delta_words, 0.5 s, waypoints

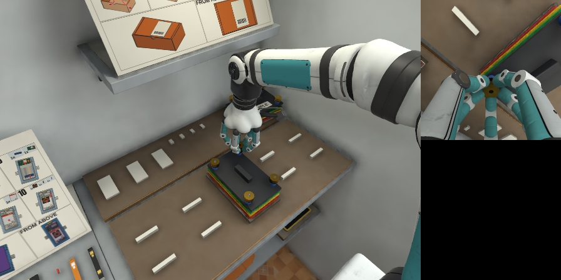R 82 531 515, 0 100 0, -87 0 -49, 19, tips 0 -17 146, 17 -6 146, 11 14 146, -10 14 146, -16 -5 146. Base. Camera 648, -1 70 71, 100 1 0

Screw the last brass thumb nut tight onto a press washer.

R down 7 close 15t500516491i479508487m485481484r516482485l522505486 B500500500
